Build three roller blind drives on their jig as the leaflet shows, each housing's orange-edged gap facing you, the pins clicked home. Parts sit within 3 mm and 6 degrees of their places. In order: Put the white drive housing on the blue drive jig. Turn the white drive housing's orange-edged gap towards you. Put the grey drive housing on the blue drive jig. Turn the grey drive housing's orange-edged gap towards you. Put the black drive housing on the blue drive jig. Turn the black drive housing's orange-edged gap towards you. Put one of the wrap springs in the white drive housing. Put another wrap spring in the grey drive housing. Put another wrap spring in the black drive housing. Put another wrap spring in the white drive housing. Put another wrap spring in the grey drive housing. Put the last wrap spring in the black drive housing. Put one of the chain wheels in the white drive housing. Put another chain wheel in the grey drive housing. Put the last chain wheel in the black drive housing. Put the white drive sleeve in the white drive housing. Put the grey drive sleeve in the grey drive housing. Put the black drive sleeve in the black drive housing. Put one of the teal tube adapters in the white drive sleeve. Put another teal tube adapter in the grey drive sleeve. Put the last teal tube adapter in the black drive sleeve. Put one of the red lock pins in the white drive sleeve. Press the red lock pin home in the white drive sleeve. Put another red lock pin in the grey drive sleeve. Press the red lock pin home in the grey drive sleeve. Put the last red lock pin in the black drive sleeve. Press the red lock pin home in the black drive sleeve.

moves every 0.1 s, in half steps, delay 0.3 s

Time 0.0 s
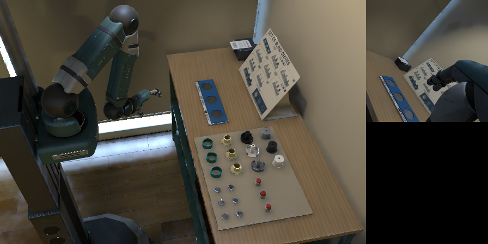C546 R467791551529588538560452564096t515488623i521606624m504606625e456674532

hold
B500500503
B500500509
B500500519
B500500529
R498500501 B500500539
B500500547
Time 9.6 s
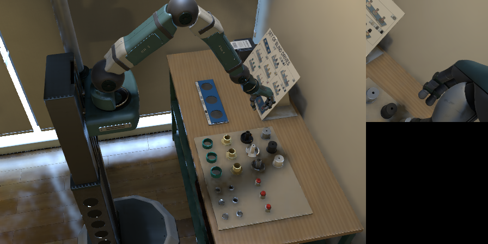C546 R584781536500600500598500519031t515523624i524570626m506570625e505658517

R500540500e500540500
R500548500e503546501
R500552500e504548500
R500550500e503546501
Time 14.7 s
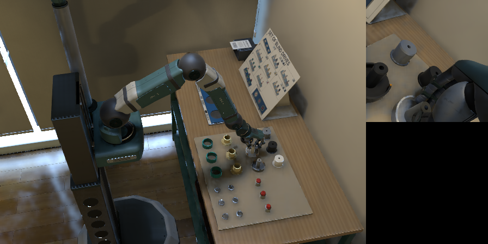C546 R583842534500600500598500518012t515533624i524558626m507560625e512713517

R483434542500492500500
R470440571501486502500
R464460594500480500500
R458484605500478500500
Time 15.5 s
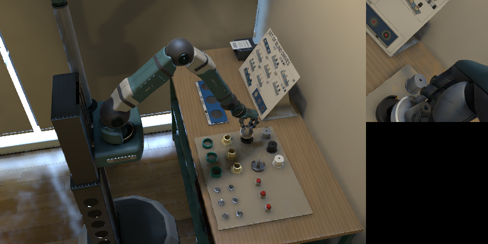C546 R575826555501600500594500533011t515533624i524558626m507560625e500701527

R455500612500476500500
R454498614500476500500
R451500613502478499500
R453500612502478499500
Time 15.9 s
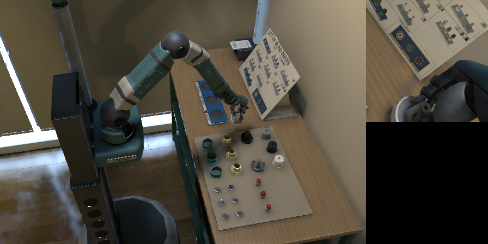C546 R566826577500600500588500548011t515533624i524558626m507560625e497702537

R453500612500480500500
R453498612501480502500
R452500611500480500500
R454498610502480499500
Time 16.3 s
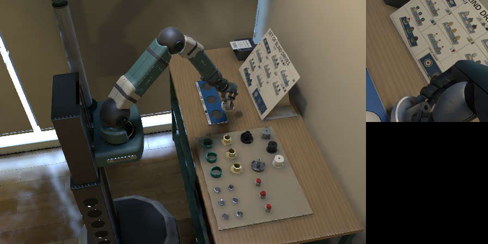C546 R556826600500600500578500562011t515533624i524558626m507560625e492705547

R454500610502482499500
R454500610502482499500
R452504611500482500500
R454512605500484500500
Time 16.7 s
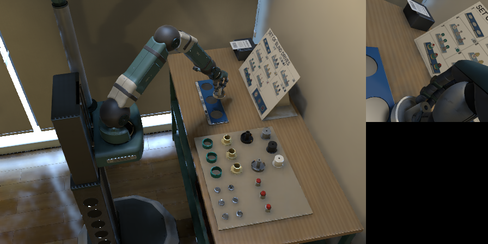C546 R547826623500600500569500573011t515533624i524558626m507560625e488710557

R462526586502488499500
R474540560502492499500
R485540532
R494532514500498500500
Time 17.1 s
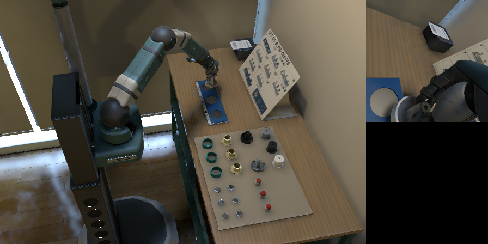C546 R538828645500600499559501581011t515533624i524558626m507560625e484719566

R497516504
R498504501502500499500
hold
hold
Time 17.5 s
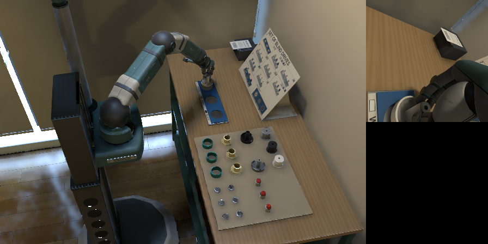C546 R536835651500600499556501583011t515533624i524558626m507560625e485725570

R503514501
R503528501
R503528501
R500518500
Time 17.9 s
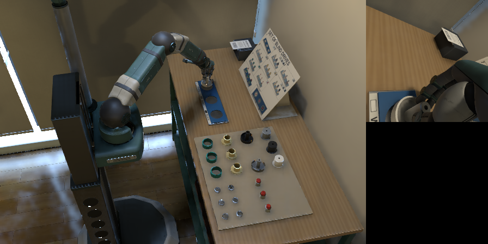C546 R535836651500600500557500582011t515533624i524558626m507560625e485726570

R499510498
R500508500
R500506500
R500506500
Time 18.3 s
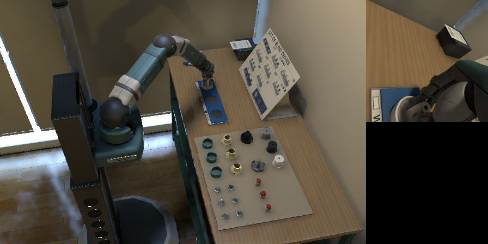C546 R536841651500600500557500582011t515533624i524558626m507560625e485729571

hold
hold
hold
Rt502513496i499494498m499494497
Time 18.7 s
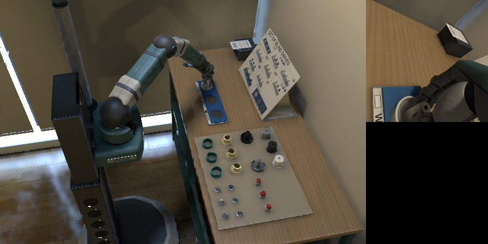C546 R536842651500600500557500582011t515532624i524558626m507560625e486730571

R500498500t501504499i500498499m500498499
Rt500499500i500501500m500501500
R502498499t500497500i500503500m500503500
R508500494502502499500t500495500i500505500m500505500
R515502490504502496500t500484500i500515500m500517500
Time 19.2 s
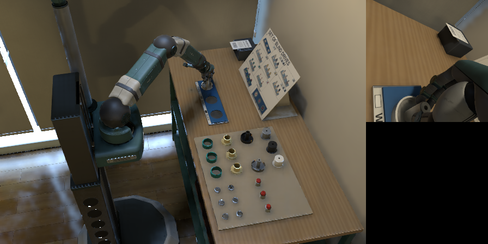C546 R536842651500600500557500582014t516531625i524559626m506560625e486730571

R520502490506502495500t500476499i500526499m500519500
R521502494506504495500t500482500i499520500m500519500
R521504497507504496500i500512500
R521504497507504496500
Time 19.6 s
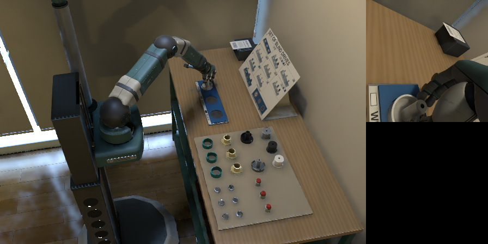C546 R538842650502600503557496582043t515517625i524574626m506575625e487730571

R520502499506502495500i500501500
R519502502506502495500
R518502505506502495500
R516506505504502496500
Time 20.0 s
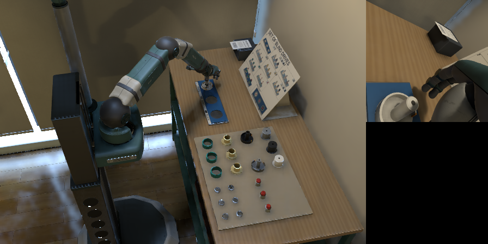C546 R543843650505600508559491580064t515507625i524586626m506586625e488731570

R510516506
R500526504502500499500
R487520500502498499500
R475508495
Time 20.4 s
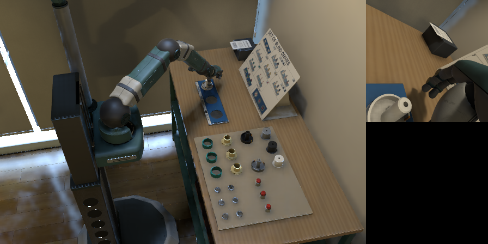C546 R546844651508599511560487579064t515507625i524586626m506586625e489734570

R469498495500496500500
R467500501500496500500
R469500509500494500500
R469500513500494500500
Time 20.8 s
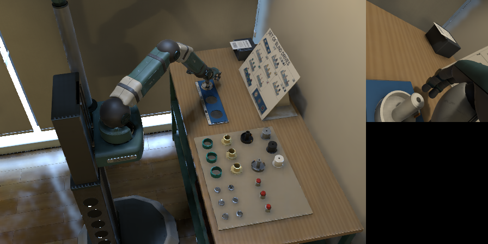C546 R542847651508599511558486580064t515507625i524586626m506586625e488734571

R473500518500494500500
R476500523
R480500528498496501500
R487500529498496501500
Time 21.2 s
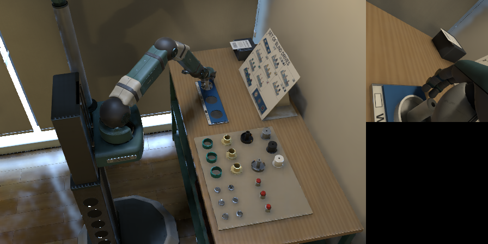C546 R535847653508599512555486582064t515507625i524586626m506586625e486733572

R495498531500496500500
R497500530
R501500524t500501500
R503498514
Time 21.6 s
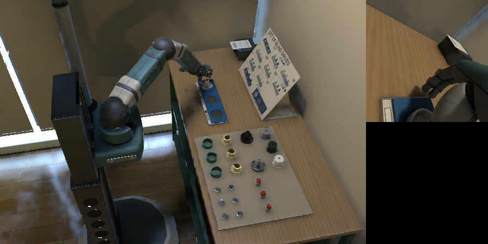C546 R533847659507599511553487584064t515507625i524586626m506586625e484736574

R500494504
R497486499500500500500
R497468499493500504500
R498456501485500510500
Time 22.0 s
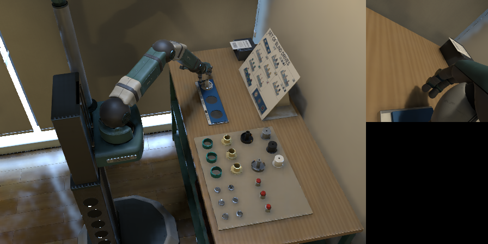C546 R533847663507599512552486584064t515507625i524586626m506586625e483738575

R499452503483500511500
R501464502486500507500
R501478502491500504500
R500492500496500502500
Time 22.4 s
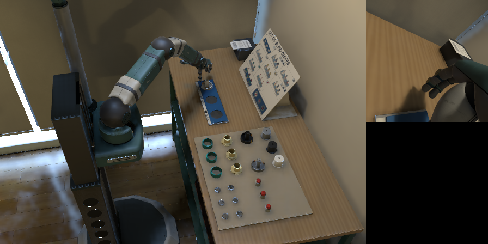C546 R532839662502600504553496585064t515507625i524586626m506586625e483734574

hold
hold
R509490478500502500500t500505500i500495500m500494500
R517482454500506500500t500511500i500489500m500488500
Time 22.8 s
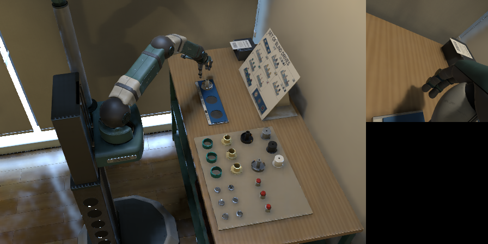C546 R532836663500600500552500585064t515507625i524586626m506586625e483733574

R527478424500510500500i500489500m500488500
R534484405500514500500t500510500i500489500m500493500
R539490394500516500500t500503500i500494500m500495500
R541492393498516501500t500503500i500496500
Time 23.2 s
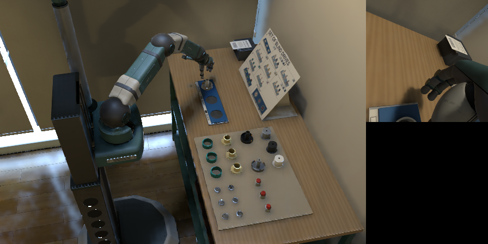C546 R535834654500600500556500583045t515516625i524577626m506576625e484726571

R542494390498516501500t500500499m500499500
R542496390498518501500t500505499i500497499m500498499
R542498390500518500500t500503500i500500499m500499500
R543498392500518500500t500505499i500498499m500497499
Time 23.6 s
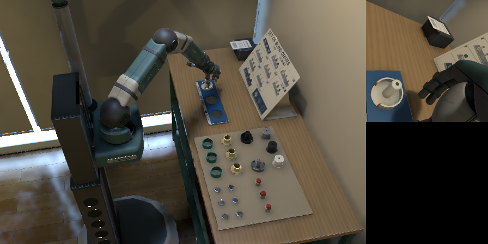C546 R543832632500600500565500576035t515520625i524570626m506571625e488715561

R543500389498520501500t500509498i500496499m500495499
R543500389498520501500t500499500i500501500m500501500
R543500389498520501500t500497501i500503501m500502501
R542500390500520500500
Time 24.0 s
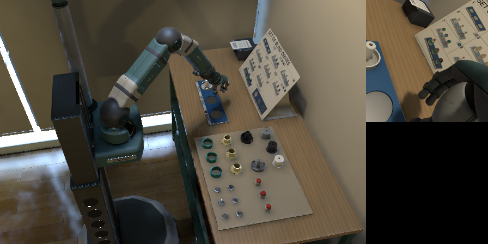C546 R551831610500600501575500566027t515526623i524568624m506568624e492709552

R543500388500522500500
R541500388500522500500
R543500388498522501500
R543500388498522501500
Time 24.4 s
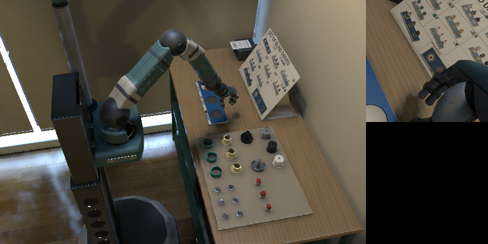C546 R560831587500600501584500554032t515524624i524570625m506570625e497705542

R541500388500522500500
R541500388500522500500
R543502388500522500500
R543502388500524500500
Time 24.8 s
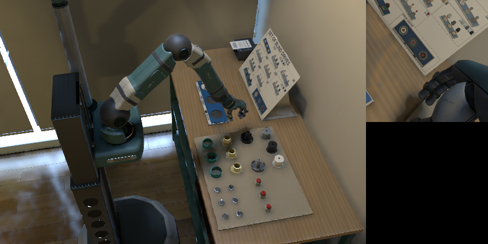C546 R568831565500600500592500540032t515524624i524571625m506570625e501704531

R541502388500522500500
R540504387499522498500
R540506387499522498500
R539508389500522500500
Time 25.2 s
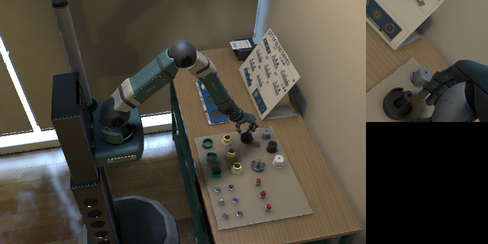C546 R576832543500600500597500524032t515524624i524571625m506570625e505704521

R534510403498518501500
R528512421500514500500
R518514446500510500500
R510512466500506500500
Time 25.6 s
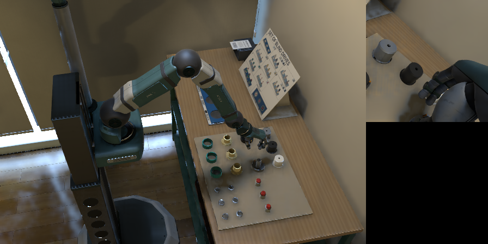C546 R584833521500600500600500509032t515524624i524571625m506570625e509706511

R505508482
hold
R501500497
hold
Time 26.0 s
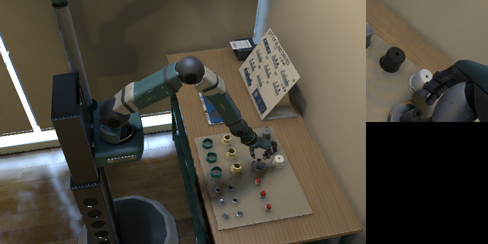C546 R587836514500600500600500503032t515524624i524571625m506570625e511709507

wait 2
R499516498t500505500i500495500m500495500
R499532498
R499534498t500505500i500495500m500495500
R500524500t500504500i500495500m500495500
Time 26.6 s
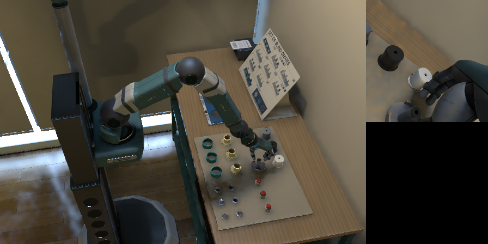C546 R587836513500600500600500503032t515524624i524570625m506570625e511710507

R500510500t500504500i500495500m500495500
Rt500504500i500494500m500495500
Rt500504500i500494500m500495500
Rt499500500i500498500m500499500
